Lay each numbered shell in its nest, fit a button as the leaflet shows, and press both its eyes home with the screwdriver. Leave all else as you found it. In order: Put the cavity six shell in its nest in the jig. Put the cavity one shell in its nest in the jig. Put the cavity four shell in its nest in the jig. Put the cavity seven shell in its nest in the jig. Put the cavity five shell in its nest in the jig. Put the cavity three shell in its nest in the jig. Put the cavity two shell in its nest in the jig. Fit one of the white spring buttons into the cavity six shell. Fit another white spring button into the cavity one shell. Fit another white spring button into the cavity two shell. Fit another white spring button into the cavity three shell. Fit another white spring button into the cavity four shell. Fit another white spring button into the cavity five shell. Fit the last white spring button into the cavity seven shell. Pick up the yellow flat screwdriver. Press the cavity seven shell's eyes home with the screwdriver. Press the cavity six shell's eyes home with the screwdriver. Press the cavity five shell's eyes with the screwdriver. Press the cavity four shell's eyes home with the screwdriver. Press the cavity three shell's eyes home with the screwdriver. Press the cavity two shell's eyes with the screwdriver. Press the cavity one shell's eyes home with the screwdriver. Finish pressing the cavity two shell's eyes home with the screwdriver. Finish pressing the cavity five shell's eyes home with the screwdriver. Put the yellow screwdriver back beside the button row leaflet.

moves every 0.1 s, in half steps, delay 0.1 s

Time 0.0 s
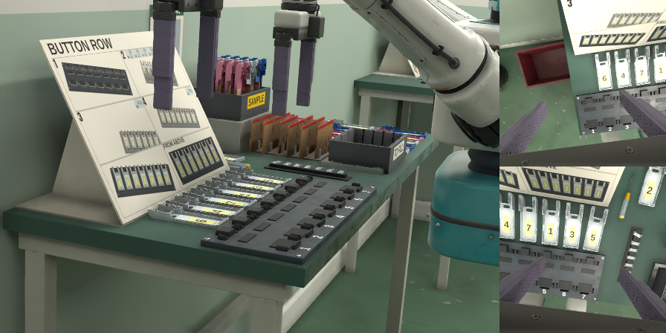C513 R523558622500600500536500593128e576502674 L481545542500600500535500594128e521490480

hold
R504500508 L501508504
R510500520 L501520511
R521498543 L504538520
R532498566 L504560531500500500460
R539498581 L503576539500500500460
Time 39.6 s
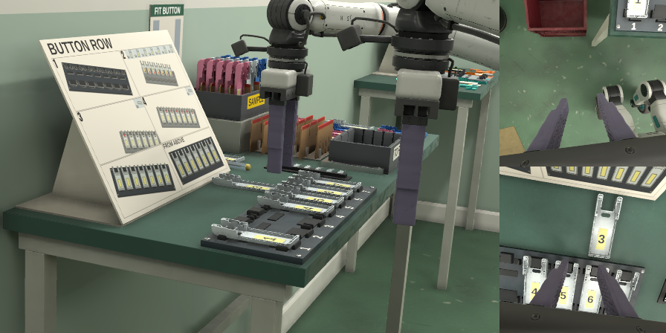C513 R515582610501600500535500594051e579519647 L551567488500600500518500598051e588511423

R444514557
R464520536501498503500
R484520516
R494512504
hold
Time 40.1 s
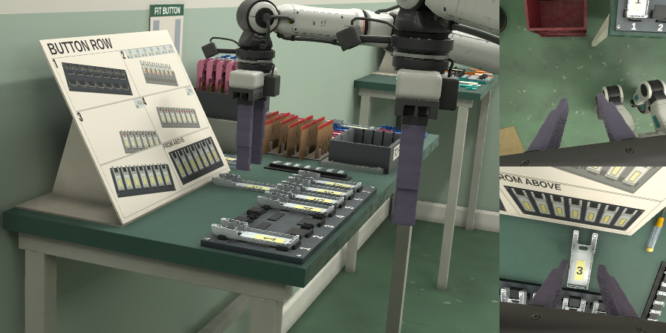C513 R505585620501600500534500594051e576522644 L551567488500600500518500598051e588511423

hold
hold
R500508500
R499516497
R499524497
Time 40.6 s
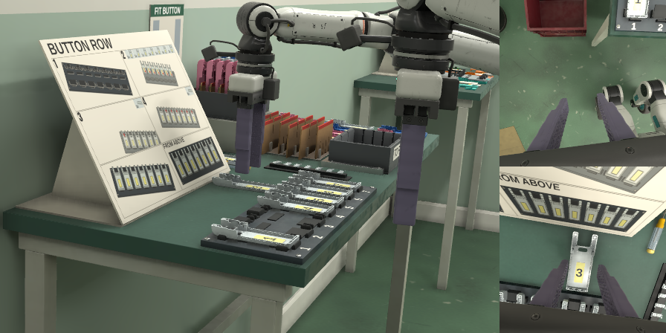C513 R505587620500600500534500594051e576523644 L551567488500600500518500598051e588511423

R499528496
R501528498
R500522500
R500514500
R500508500
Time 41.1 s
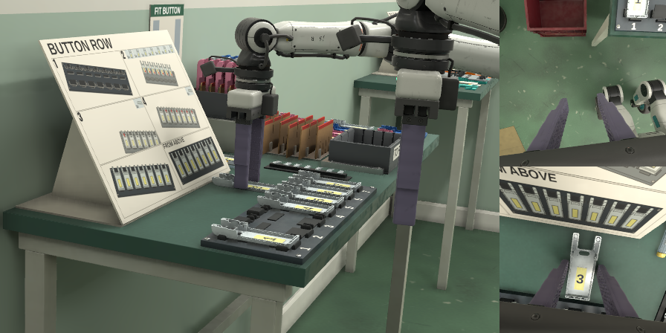C513 R505593620500600500534500594051e576526644 L551567488500600500518500598051e588511423

R500504500
hold
R500500500500500500488
hold
hold
hold
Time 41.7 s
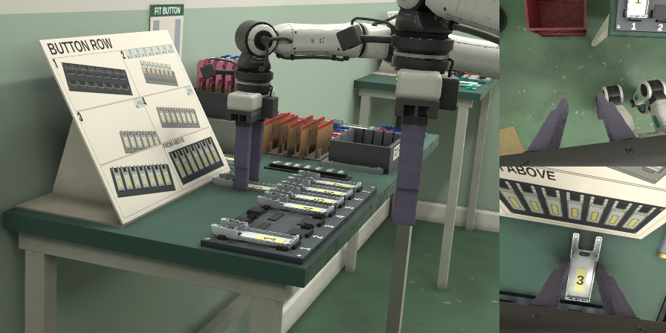C513 R505594620500600500534500594044e576526644 L551567488500600500518500598051e588511423

hold
R500500500500500500493
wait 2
R500488500500500500504
R501472498
R501450490e499468491
R504436476
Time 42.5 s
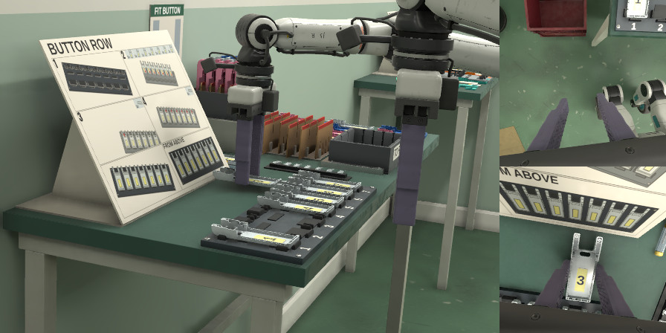C513 R505588619500600500534500594044e576523644 L551567488500600500518500598051e588511423

R514448448
R522472419
R527490404
R527496399500502500500
R527498399
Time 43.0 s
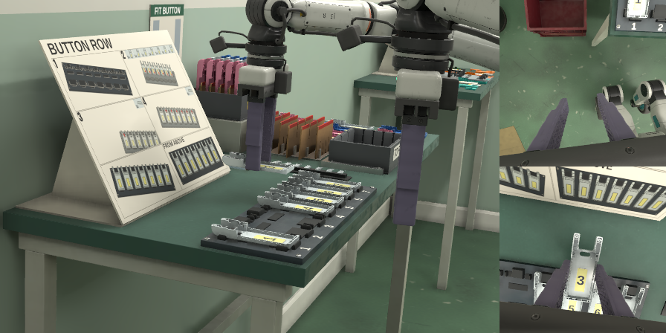C513 R511580597500600501535499594044e574518637 L551567488500600500518500598051e588511423

R527500399
R527500399
R526502401
R523510410
R520518424498502499500
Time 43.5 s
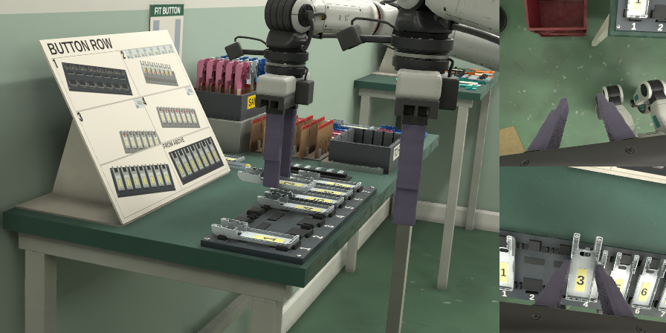C513 R518581571500600501535499594044e570517624 L551567488500600500518500598051e588511423

R512524453
R505522480
R501514496
hold
hold
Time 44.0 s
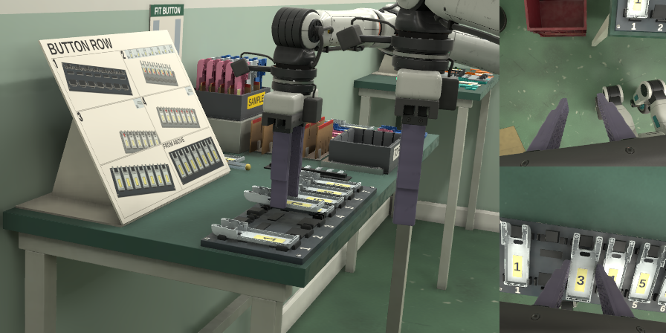C513 R519585564500600500536500593044e569519621 L551567488500600500518500598051e588511423

hold
R500506500
R500514500
R502522501
R502524501
R500520500
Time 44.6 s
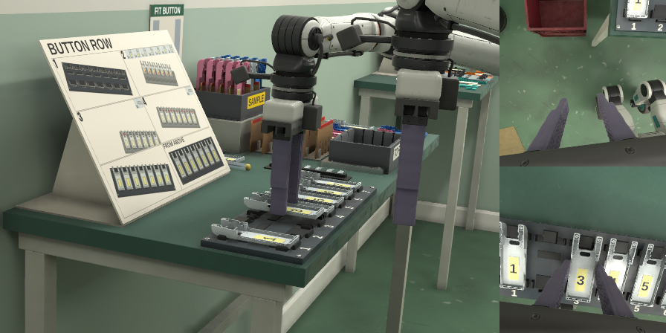C513 R520590564500600500536500593044e568521621 L551567488500600500518500598051e588511423

R500512500500500500510
R499506502502500501507
hold
hold
hold
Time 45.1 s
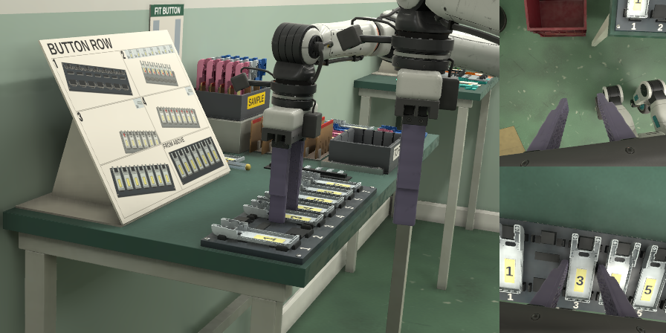C513 R520591564500600500536500593051e568522621 L551567488500600500518500598051e588511423

hold
R501486498
R502470501
R502448513
R502436530
R506450561501500504500e518464551
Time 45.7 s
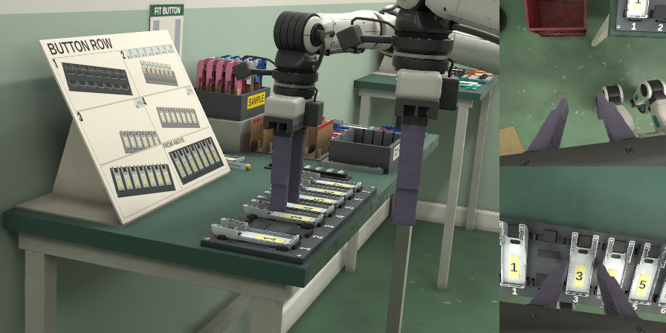C513 R520583566499600501536500593051e570517624 L551567488500600500518500598051e588511423

R510476592504502508500
R513492608504502508500
R513498608504500508500
R513500610504502506500
R513500610504502506500
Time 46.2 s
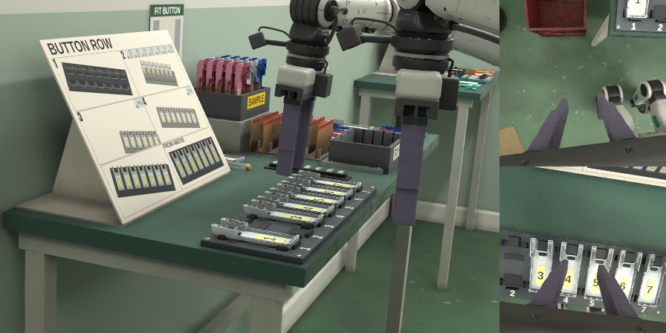C513 R523578592492600503537500593051e580514648 L551567488500600500518500598051e588511423

R510500611504502508500
R504500609506502508500
R494500610506502508500
R482500608504502508500e544504543
R466502605504502508500
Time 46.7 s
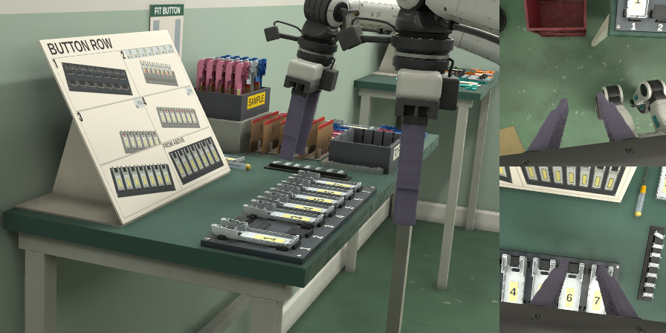C513 R523578623484598507538500592051e594516665 L551567488500600500518500598051e588511423

R454500601506502508500
R445500597506502508500
R438500593504502508500
R434500592506500508500
R432500591505500510500
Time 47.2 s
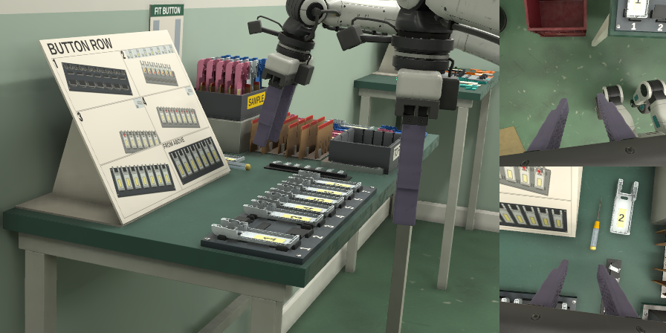C513 R509578650477597510540500592051e595519666 L551567488500600500518500598051e588511423

R433500589505502510500
R434502587505502510500
R441512577505502510500
R451526563504502508500
R470530536
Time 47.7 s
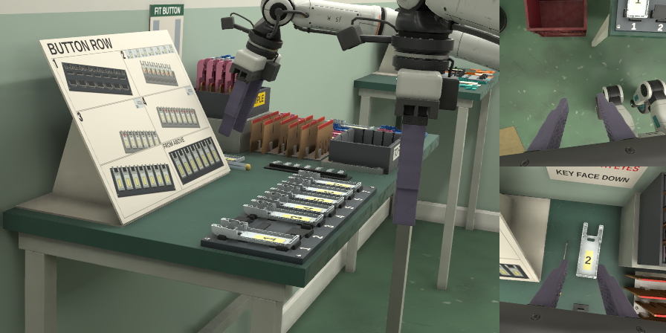C513 R493580673470595513541500591051e586523659 L551567488500600500518500598051e588511423

R486526510
R496514501
R498504499501500503500
hold
hold
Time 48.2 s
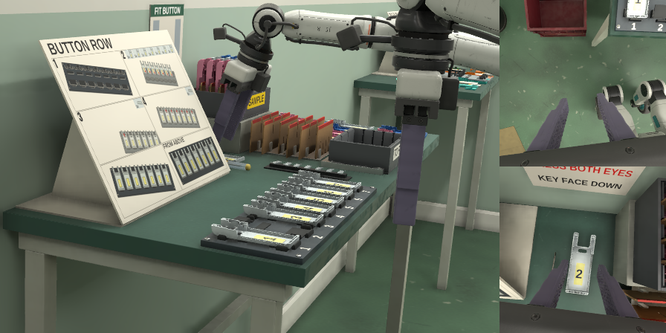C513 R490584676469594514541500591051e586525659 L551567488500600500518500598051e588511423

R498506499
R498516499
R499526497
R499530497
R501528498
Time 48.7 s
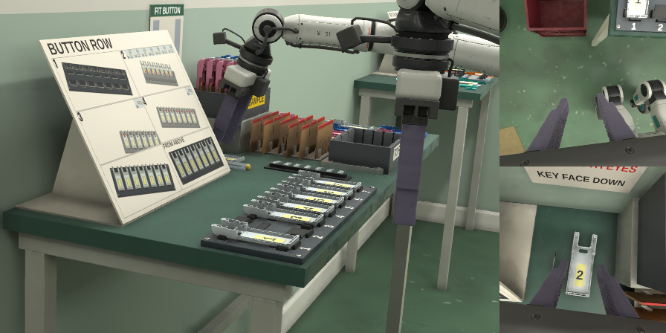C513 R490588676469594514541500591051e586527659 L551567488500600500518500598051e588511423

R501522498
R500514500
R500508500
hold
hold
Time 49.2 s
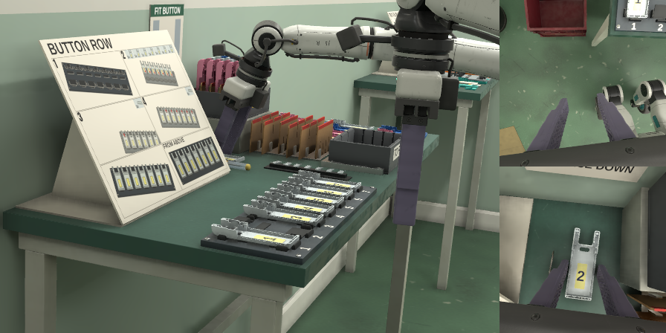C513 R490593676469594514541500591051e586529659 L551567488500600500518500598051e588511423

R500500500500500500488
hold
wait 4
R500500500500500500493
R500500500500500500504
hold
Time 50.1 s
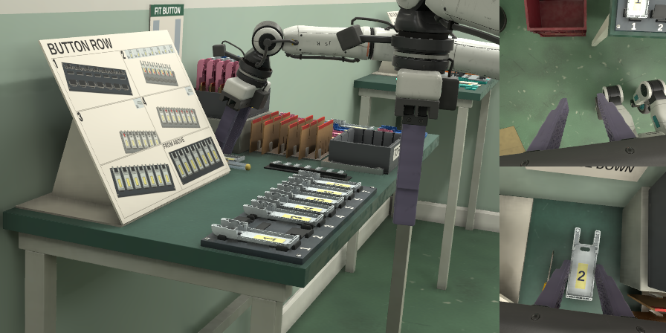C513 R490593676468594514541500591044e586529659 L551567488500600500518500598051e588511423

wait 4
R500488500
R500472500
R501446498
R502426494
R506414489
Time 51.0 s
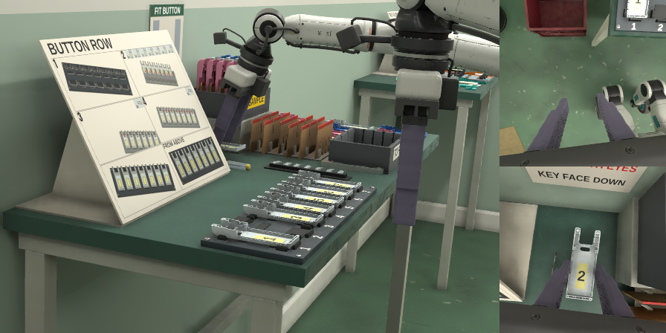C513 R490582675468594514541500591044e586524659 L551567488500600500518500598051e588511423

R510410482
R516412474
R521416463
R530426451e521456507
R538436439501498498500
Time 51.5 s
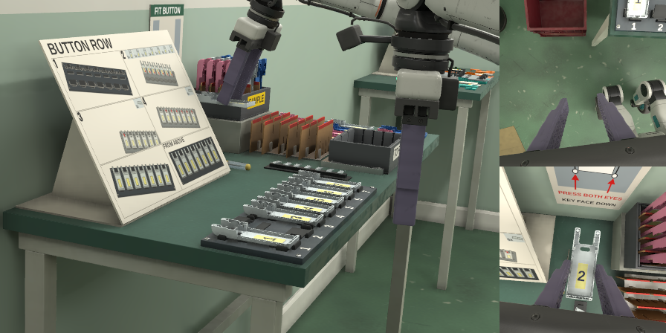C513 R495559667468594514541500591044e590513659 L551567488500600500518500598051e588511423

R544450428
R550466418
R554482413
R556492407
R556498405496498499500
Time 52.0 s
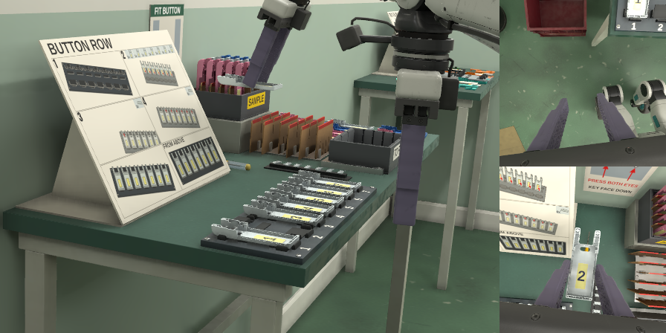C513 R509550644468594515540499592044e597507663 L551567488500600500518500598051e588511423

R554502405
R549502403499498497500
R542502396e487478476
R533502393
R522500393498498499500
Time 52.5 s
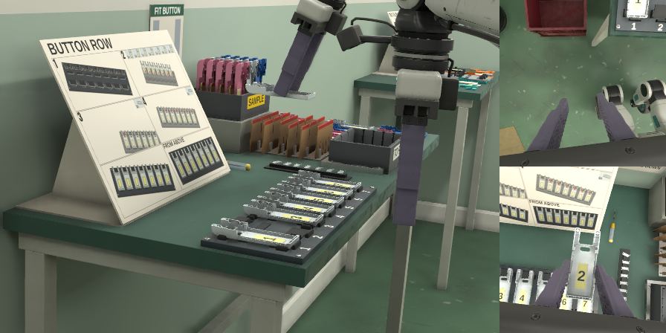C513 R521550617468594514539499592044e595502659 L551567488500600500518500598051e588511423

R510500393
R500500390498498499500
R492502389
R487500392500498500500
R485500391
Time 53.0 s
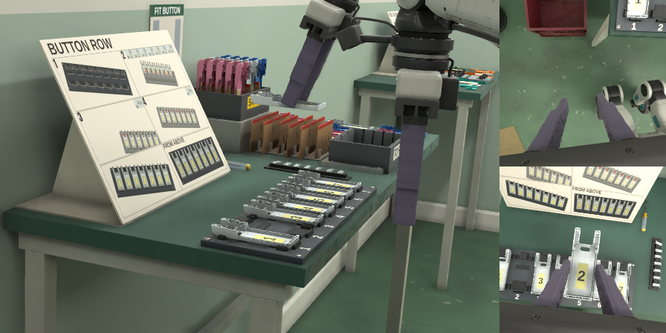C513 R521550587469594514538499593044e583498640 L551567488500600500518500598051e588511423

R485500391499498502500e469488411
R486500394e476490409
R486502394497498501500e480498406 L500500500
R485514397
R487530409499498502500
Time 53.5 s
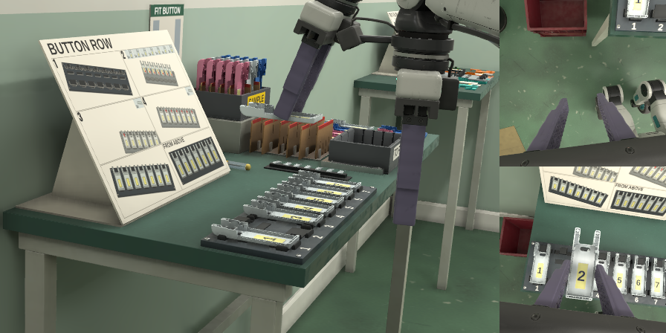C513 R517551558469594513537499593044e575497613 L551567488500600500518500598051e588511423

R491554440
R495578471
R498588493
R501588498
R500582500
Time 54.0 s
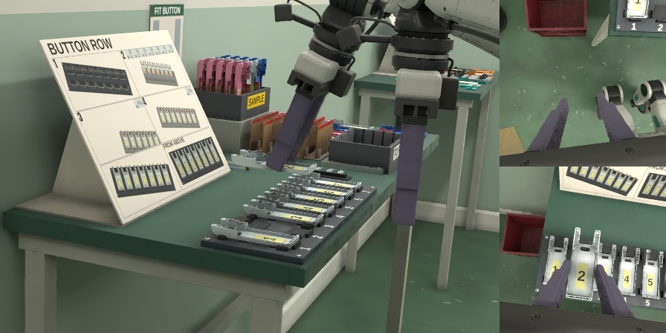C513 R516571549468594513536500593044e571506607 L551567488500600500518500598051e588511423

R500574500
R500554500
R502532501
R502514501
hold
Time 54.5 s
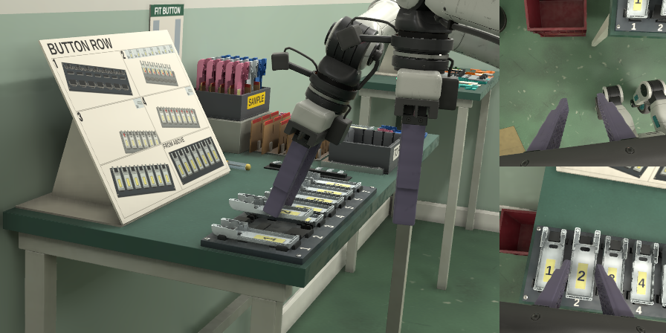C513 R516584549468594513536500593044e569512608 L551567488500600500518500598051e588511423

hold
R500500500
hold
R500508500
R500514500
R500520500
R501522498
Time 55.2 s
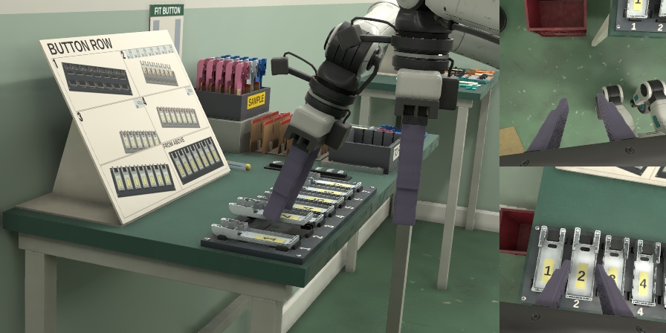C513 R516586549468594513536500593044e569514608 L551567488500600500518500598051e588511423

R501518498
R500510500500500500510
R500504500500500500507
hold
hold
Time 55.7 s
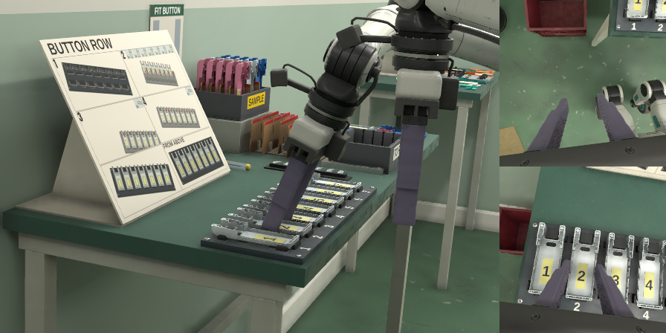C513 R516590549468594513536500593044e569515607 L551567488500600500518500598051e588511423

hold
hold
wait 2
R500488500
R499472504498502499500
R500452517494508498500
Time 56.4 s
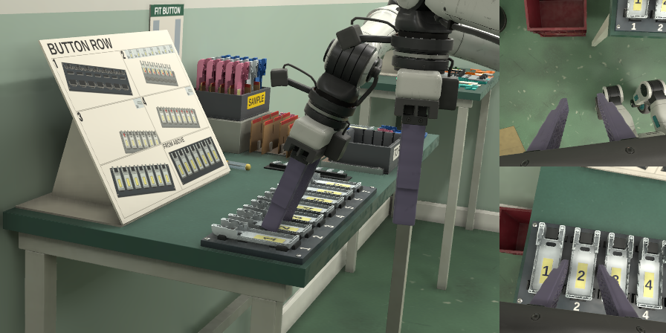C513 R516588549468594513536500593051e569514608 L551567488500600500518500598051e588511423

R503442535490516499462
R504458563482528496500
R506480587477540494500
R506496599473546493500
R505502601471546492500
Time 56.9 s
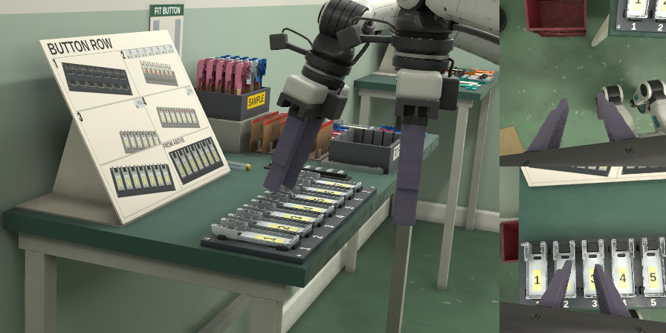C513 R517578565473596505559512580017e573511630 L551567488500600500518500598051e588511423

R504502603472546490500e539516607
R505502601472546490500e546514599
R505502601473546493500
R505502601473546493500
R503500601473544493500
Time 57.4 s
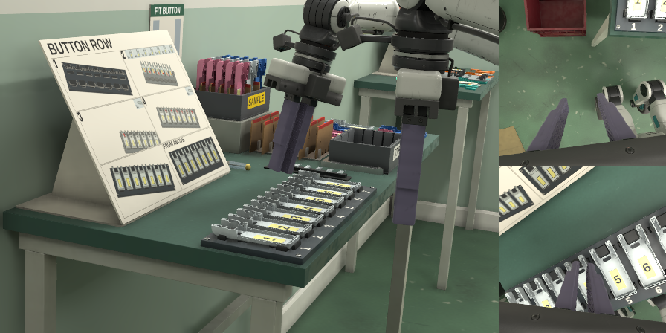C513 R518578593479597489588524542013e586516657 L551567488500600500518500598051e588511423

R501500600473544493500
R503500602471546492500
R503498602471546492500
R501500602473546493500
R501500600473546493500e557514537
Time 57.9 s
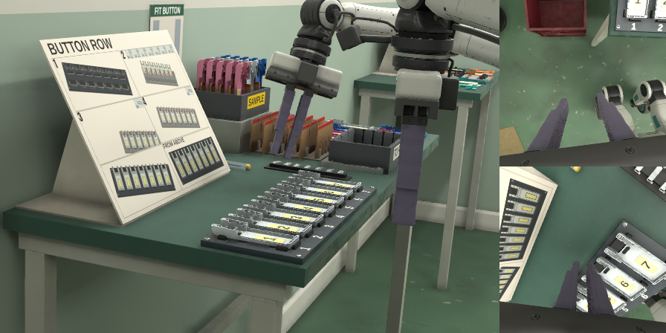C513 R519578621477593471597522494013e604524674 L551567488500600500518500598051e588511423

R501500602473546493500
R500498604473546493500
R501500602473546493500
R499504599473544493500
R499522582479536495500
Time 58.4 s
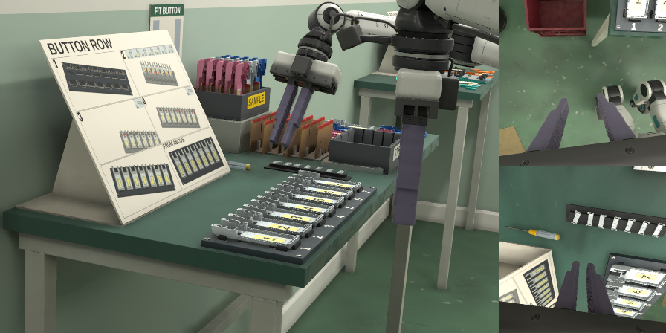C513 R519578649468586460585508448013e616528680 L551567488500600500518500598051e588511423

R499540559484526497500
R500540532492514499500
R500528513
R499514502
hold
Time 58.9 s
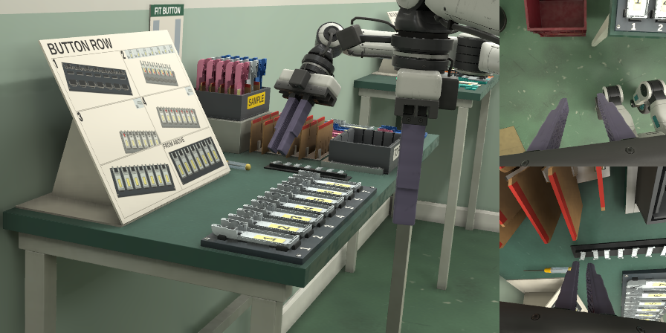C513 R519586660462582456576500435013e619532681 L551567488500600500518500598051e588511423

hold
hold
R498506499
R496510501
R496512501
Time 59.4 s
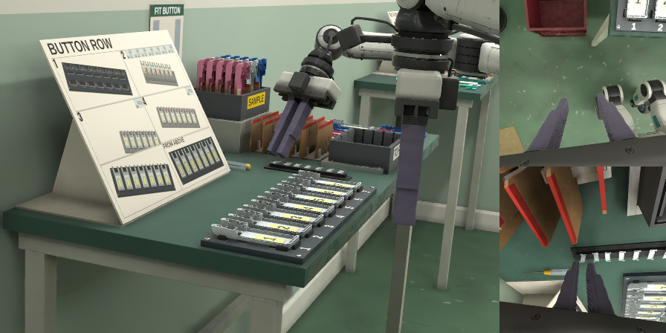C513 R519587660463582457576500435013e619532681 L551567488500600500518500598051e588511423

R497512501
R499510502
hold
R500502500
hold
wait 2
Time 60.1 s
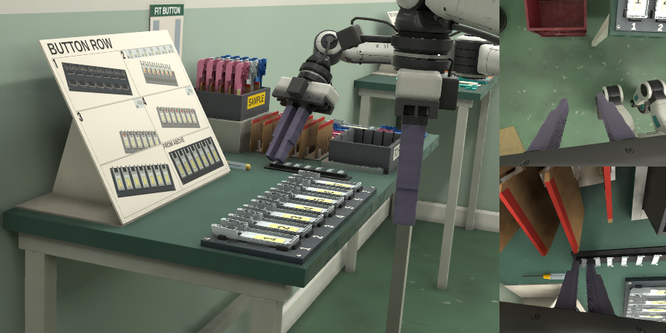C513 R518590660463582457576500435013e618533681 L551567488500600500518500598051e588511423

R500500500500500500497
R500500500500500500496
hold
hold
R500500500500500500497
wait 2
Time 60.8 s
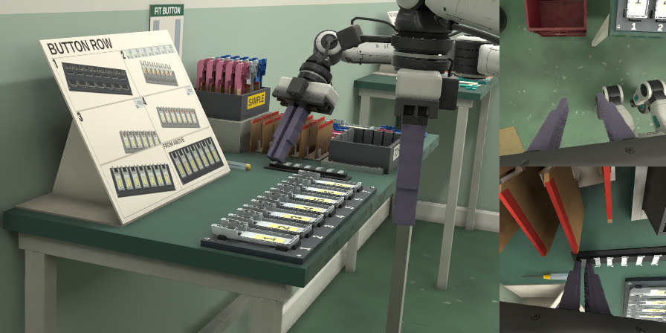C513 R518590660463582457576500435007e618533681 L551567488500600500518500598051e588511423

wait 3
R500488500
R501472498500504500500
R502456488500520500500
R505450474500540500500
R507460467500552500500e545476511
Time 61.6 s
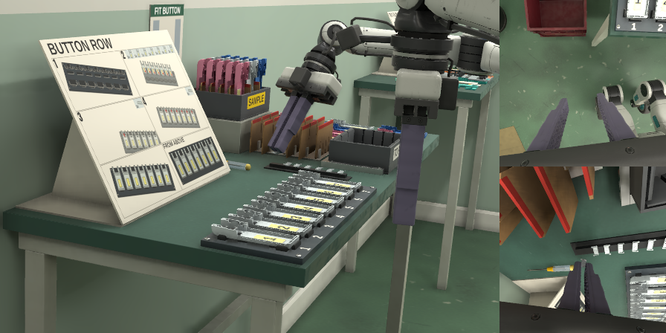C513 R519581658456582463565500424007e623530683 L551567488500600500518500598051e588511423

R509478463498558499500
R509488463498562499500
R509494463498562499500
R509496463498562499500
R509496463498562499500
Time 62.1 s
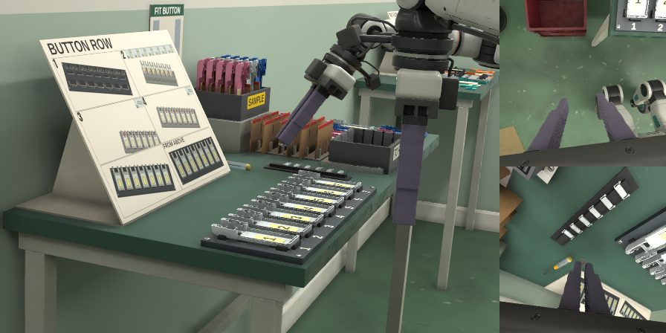C513 R521578647443582492513500401007e628526683 L551567488500600500518500598051e588511423

R511498463500564500500
R511500463500564500500
R508500465498562499500e419472465
R508500465498562499500e410470454
R509500463500564500500e405472444
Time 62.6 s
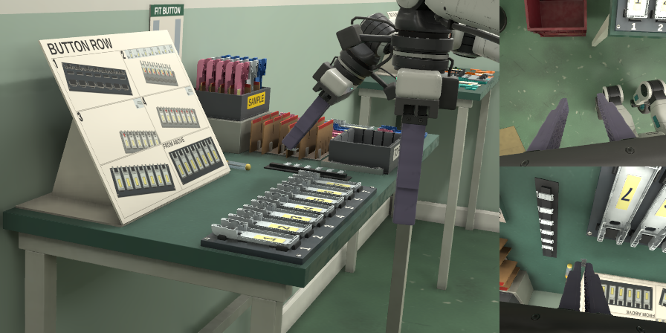C513 R524577637449582525456500410007e609520676 L551567488500600500518500598051e588511423

R511500463500564500500
R511500463500562500500
R511502463500562500500
R511502462498562499500e429478418
R511502462500562500500e441462414
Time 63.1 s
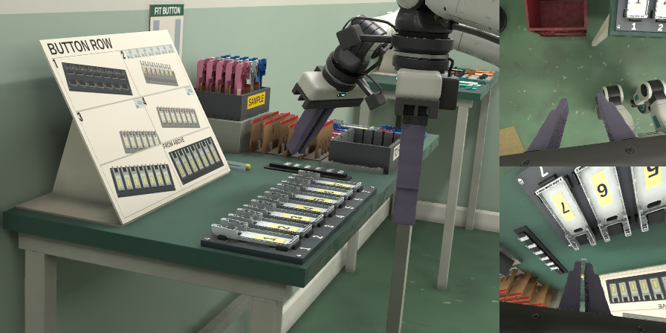C513 R527577627472582549413500451007e586515657 L551567488500600500518500598051e587511423

R511504463500562500500e451454409
R509506463500562500500e460456408
R509508463500562500500e468464409
R511510463500560500500e472482416
R510514465499556502500e476496428
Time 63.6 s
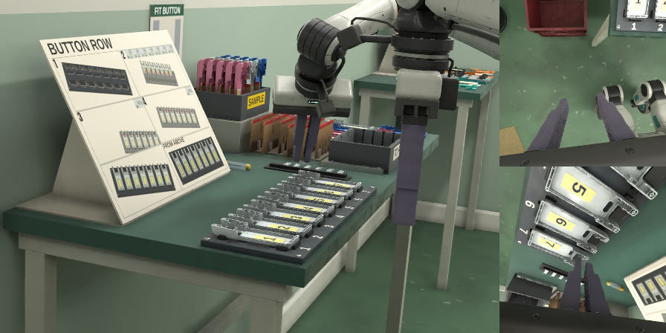C513 R530579617505582558400500508007e576506632 L551567488500600500518500598051e587511423

R507518467499550502500e480508442
R504520476500534500500
R502520488498518499500
R501512496
R500504500499502502500
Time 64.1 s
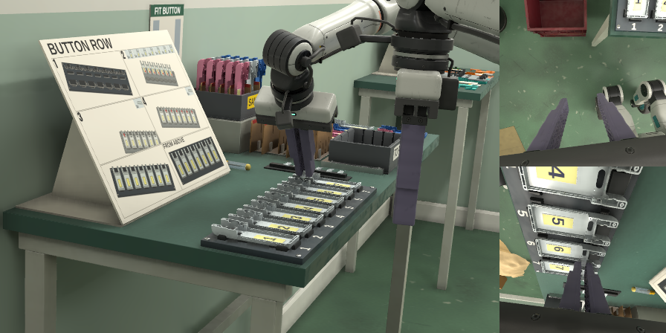C513 R531584611520582553407500536007e572509623 L551567488500600500518500598051e588511423

hold
hold
R499506502
R500512500
R500516500
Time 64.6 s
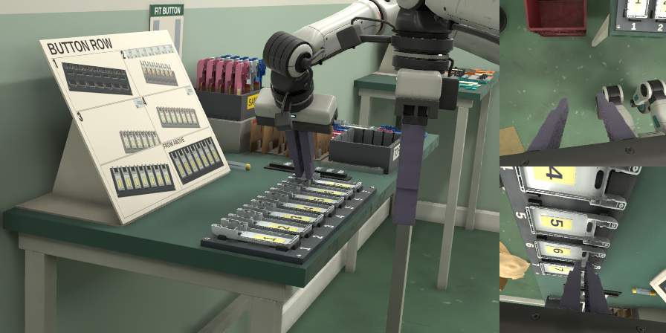C513 R531585612520582553407500536007e572510623 L551567488500600500518500598051e588511423

R500514500
R500510500
R500506500
hold
hold
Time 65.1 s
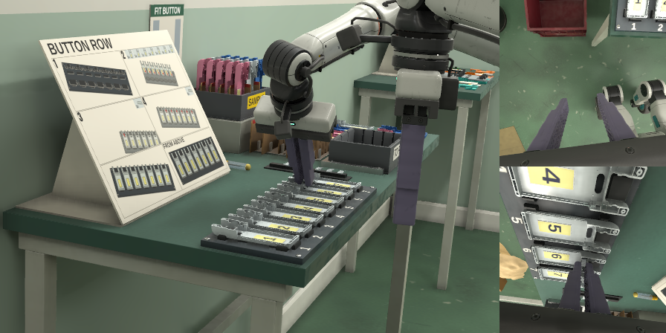C513 R531588612520582553407499536007e571511623 L551567488500600500518500598051e588511423

hold
R500500500500500500506
hold
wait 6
R500486500
R499474502500496500500
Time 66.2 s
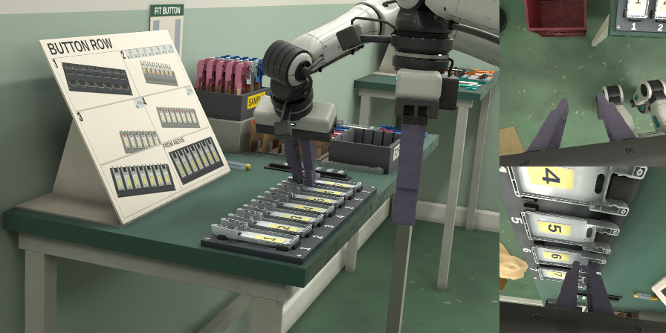C513 R531587612520582554407500536013e571510623 L551567488500600500518500598051e588511423

R505464510500478500500
R510464520501458498500
R513474524500444500500
R514486526500438500500
R514490526500438500500
